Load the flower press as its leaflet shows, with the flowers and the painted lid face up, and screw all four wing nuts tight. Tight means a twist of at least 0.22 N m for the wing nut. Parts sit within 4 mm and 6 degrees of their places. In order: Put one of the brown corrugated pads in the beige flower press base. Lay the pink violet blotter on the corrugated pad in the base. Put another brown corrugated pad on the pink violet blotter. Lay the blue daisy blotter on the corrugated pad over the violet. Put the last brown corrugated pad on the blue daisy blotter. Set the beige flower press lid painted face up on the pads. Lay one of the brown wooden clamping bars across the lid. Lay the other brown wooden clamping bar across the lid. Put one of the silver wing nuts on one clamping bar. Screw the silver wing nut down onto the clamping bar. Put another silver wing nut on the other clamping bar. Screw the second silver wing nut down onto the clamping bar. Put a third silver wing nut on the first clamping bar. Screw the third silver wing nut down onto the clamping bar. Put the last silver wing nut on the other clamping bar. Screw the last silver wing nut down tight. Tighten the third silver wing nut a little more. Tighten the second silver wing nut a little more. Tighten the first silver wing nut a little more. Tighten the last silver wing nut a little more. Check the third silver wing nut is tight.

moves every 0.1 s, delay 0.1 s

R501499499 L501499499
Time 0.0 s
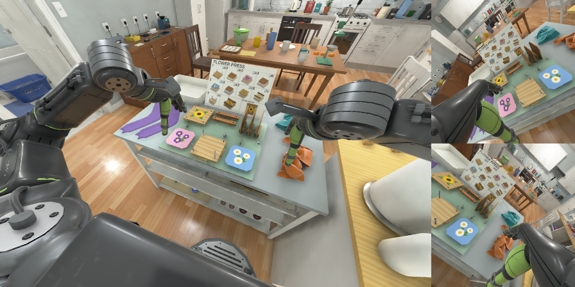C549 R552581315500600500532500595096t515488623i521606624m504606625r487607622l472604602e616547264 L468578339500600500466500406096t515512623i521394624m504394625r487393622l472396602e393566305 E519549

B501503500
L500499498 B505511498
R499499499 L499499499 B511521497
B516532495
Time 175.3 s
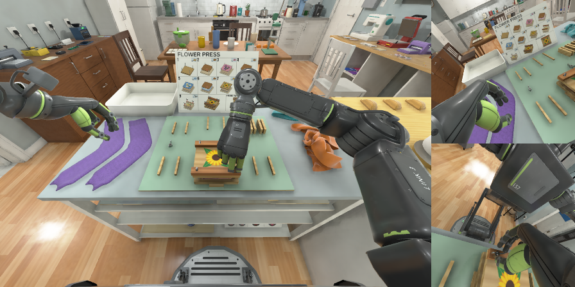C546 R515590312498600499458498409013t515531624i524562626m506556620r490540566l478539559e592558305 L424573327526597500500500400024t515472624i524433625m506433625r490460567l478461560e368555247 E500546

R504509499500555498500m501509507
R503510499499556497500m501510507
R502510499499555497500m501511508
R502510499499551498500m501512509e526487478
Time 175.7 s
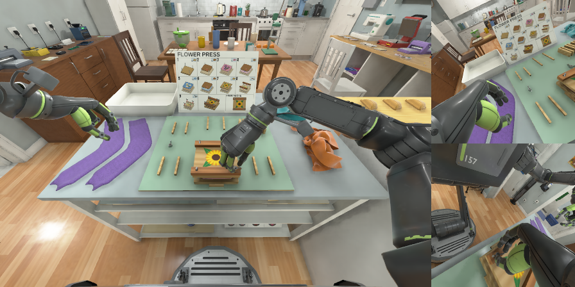C546 R514590312498600500406498467014t515531624i524562626m506558621r490540566l478539559e607557295 L424573327526597500500500400024t515472624i524433625m506433625r490460567l478461560e368555247 E500546

R502510499499547499500m501513509
R503511500498545498500m501514509
R502512500498544498500m501515509
R502512499498543499500m501516509e494486503
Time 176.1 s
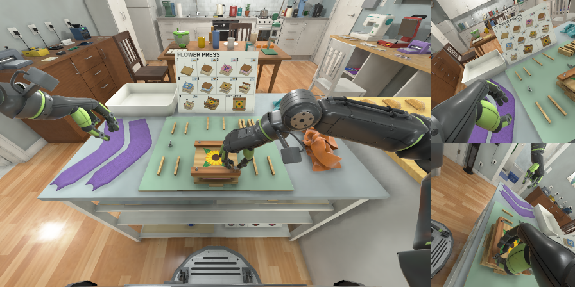C546 R514590312499600500404499527014t515531624i524562626m506558622r490540566l478539559e612552290 L424573328526597500500500400024t515472624i524433625m506433625r490460567l478461560e368555247 E500546

R502512499498544499500e488485510
R502512499497545499500m501517508
R501513499497548499500m501517508
R501513500497553499500m501518508
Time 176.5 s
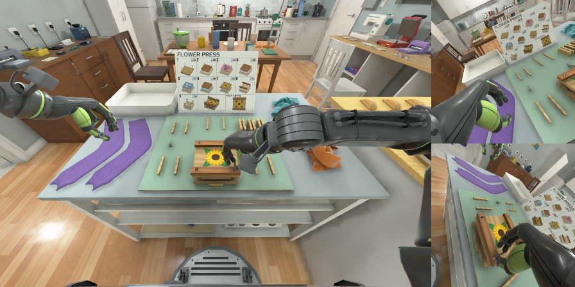C546 R514590313500600501447499585015t515531624i524562626m506559624r490540566l478539559e603543297 L424573328526597500500500400024t515472624i524433625m506433625r490460567l478461560e368555247 E500546

R501513500497554500500e445487530
R501513499498554500500m501518508e443475523
R501513499498554500500m502518508e441458511
R501513499498554500500t502500500m502518508e443450500
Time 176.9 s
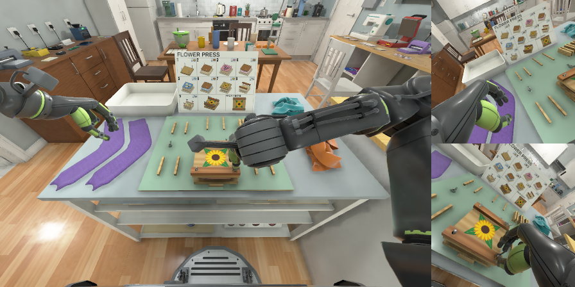C546 R514590313500600501523499597015t513531624i524562626m506561624r490540566l478539559e580530305 L424573328526597500500500400024t515472624i524433625m506433625r490460567l478461560e368555247 E500546

R501513499498539500500t503500500e460466496
R502513499498518501500e482489499
hold
Rt499500500m501513506
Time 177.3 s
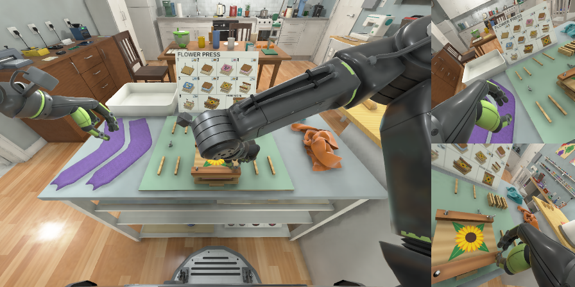C546 R515590314502600500563499577017t516531624i524562626m507565625r490540566l478539559e570519304 L424573328526597500500500400024t515472624i524433625m506433625r490460567l478461560e368555247 E500546

Rm500513506
hold
Rm500513506
R502506499e500497498
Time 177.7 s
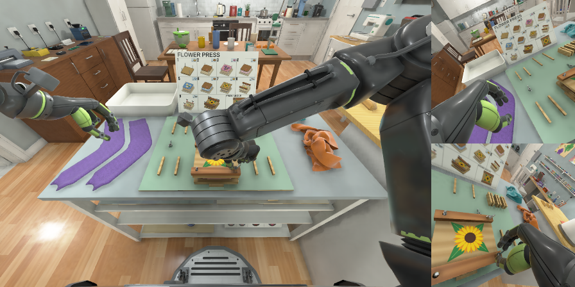C546 R514590314502600500563499577017t515531624i524562626m506564625r490540566l478539559e570519304 L424573328526597500500500400024t515472624i524433625m506433625r490460567l478461560e368555247 E500546

R502496499e501486491
R502490500500498502500m501511505e503484490
R502486501501495502500m500499500
R501488500500483501500m500489496
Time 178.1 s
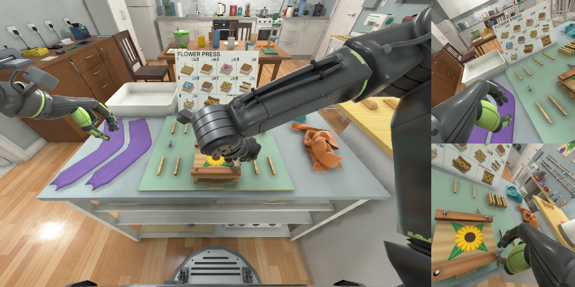C546 R515588313501600499562500578022t515531624i524562626m507575631r490540566l478539559e570515300 L424573327526597500500500400024t515472624i524433625m506433625r490460567l478461560e368555247 E500546

R500493499500467501500m499489495
R500496498500454501500
R501498497501447501500m500497498
R502499498501460501500
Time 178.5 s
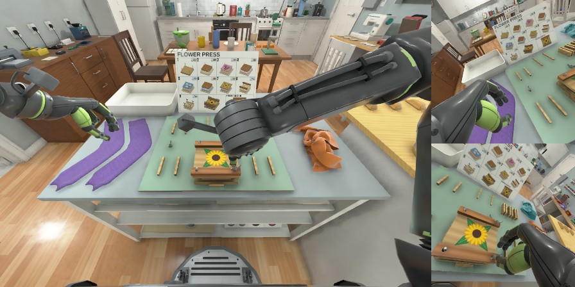C546 R514585313500600498523502597017t515531624i524562626m506564626r490540566l478539559e583516297 L424573327526597500500500400024t515472624i524433625m506433625r490460567l478461560e368555247 E500546

R502499499501482500500
hold
hold
hold
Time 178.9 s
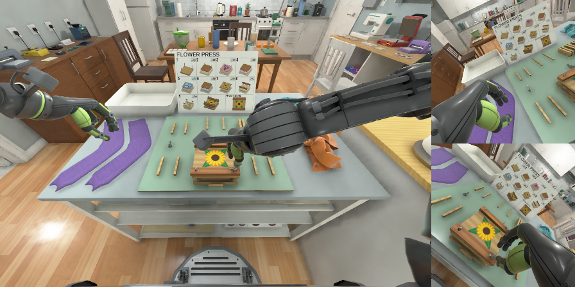C546 R514585312501600499486501599016t515531624i524562626m507562625r490540566l478539559e593521295 L424573327526597500500500400024t515472624i524433625m506433625r490460567l478461560e368555246 E500546

R501500499500500501500
R502502499500495501500
R502509498500481501500
R502516498500473501500
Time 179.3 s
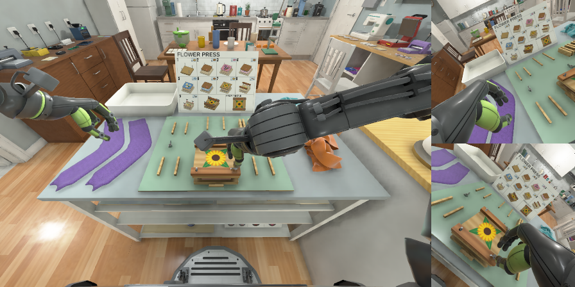C546 R514585312500600499484501599016t515531624i524562626m507562625r490540566l478539559e594522295 L424573327526597500500500400024t515472624i524433625m506433625r490460567l478461560e368555246 E500546

R502519498500483501500
R501518499500503500500
R499512500499527500500
R499505501499545500500e452487522
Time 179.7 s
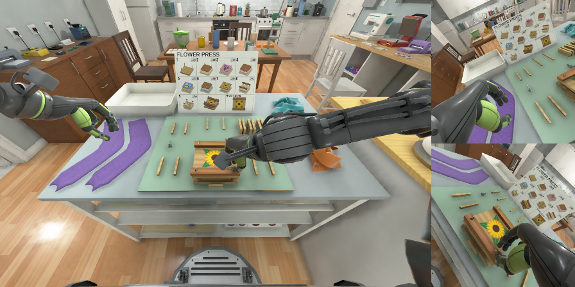C546 R514593312500600498469501595016t515531624i524562626m507562625r490540566l478539559e595529297 L424573327526597500500500400024t515472624i524433625m506433625r490460567l478461560e367555246 E500546

R500500502500554499500e442483521
R501499502500558499500e440484517
R502498501500559499500e442480508
R502496501500545499500
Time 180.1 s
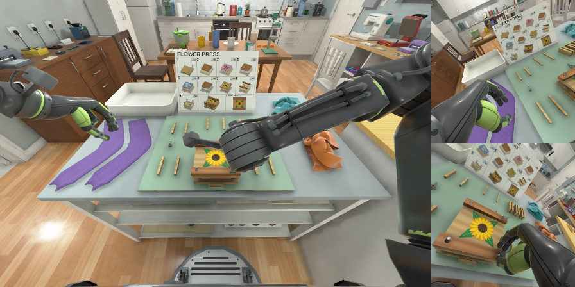C546 R514594313499600498546502589017t513531624i524562626m507563625r490540566l478539559e573522304 L424573327526597500500500400024t515472624i524433625m506433625r490460567l478461560e368555247 E500546

R501491500501503499500t502501500e492478490
R501486498500463500500e526481483
R502484497500446501500t502502500e551500484
R501487497500443501500t501501500
